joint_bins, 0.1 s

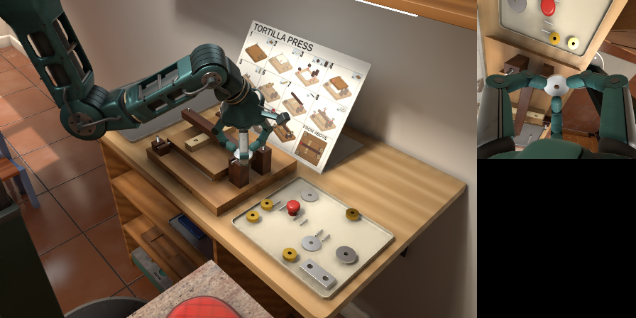R joints 48 6 114 21 -85 151, 382 -253 146, 0 0 -100, -97 25 0, 34, tips 0 -25 136, 22 13 136, -22 13 136. Torso joints 839. Base. Camera -172 -780 723, 57 55 -61, 69 -72 -1

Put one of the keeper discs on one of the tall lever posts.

115 123 133 113 133 149 34 128 128 128 128 128 128 128 128 128 128 128 128 128
